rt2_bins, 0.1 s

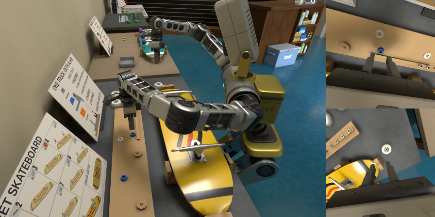R 470 -280 202, 0 0 -100, -1 -100 0, 31. L 498 204 100, 0 0 -100, 31 -95 0, 33. Base. Camera 255 874 645, 13 -82 -56, -99 -15 -1

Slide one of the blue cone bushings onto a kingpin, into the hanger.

0 128 128 128 128 128 128 183 128 128 121 128 128 128 178 128 128 128
